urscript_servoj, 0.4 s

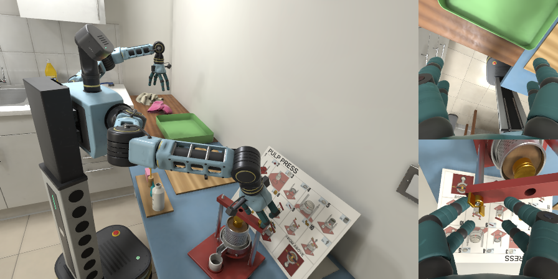R joints 70 132 -77 74 -58 72 43, 164 -751 1025, 44 -10 -89, 22 98 0, 42, tips 19 -30 132, 19 28 131, -19 28 131, -19 -27 131. L joints 120 32 -101 69 -68 104 -53, 536 198 1132, 0 0 -100, 0 -100 0, 112, tips 19 66 131, 19 -66 131, -19 -66 131, -19 66 131. Torso joints 658. Base. Camera -354 -947 1508, 70 56 -45, 66 -75 10
servoj([1.2237, 2.3007, -1.3466, 1.2837, -1.0037, 1.2607, 0.7559]) # right
rq_move(159) # right
set_thumb([0.019, -0.030, 0.132]) # right
set_index([0.019, 0.028, 0.131]) # right
set_middle([-0.019, 0.028, 0.131]) # right
set_ring([-0.019, -0.027, 0.131]) # right
servoj([2.0993, 0.5518, -1.7591, 1.1963, -1.1855, 1.8224, -0.9203]) # left
rq_move(0) # left
set_thumb([0.019, 0.066, 0.131]) # left
set_index([0.019, -0.066, 0.131]) # left
set_middle([-0.019, -0.066, 0.131]) # left
set_ring([-0.019, 0.066, 0.131]) # left
set_torso([0.658])
set_base([0.000, 0.000, 0.0000])

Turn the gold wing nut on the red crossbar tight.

servoj([1.2291, 2.3523, -1.3562, 1.3604, -1.0022, 1.2455, 0.7785]) # right
rq_move(169) # right
set_thumb([0.019, -0.026, 0.131]) # right
set_index([0.019, 0.029, 0.130]) # right
set_ring([-0.019, -0.028, 0.131]) # right
servoj([2.0988, 0.5528, -1.7593, 1.1961, -1.1858, 1.8220, -0.9215]) # left
set_base([0.000, 0.000, 0.0001])
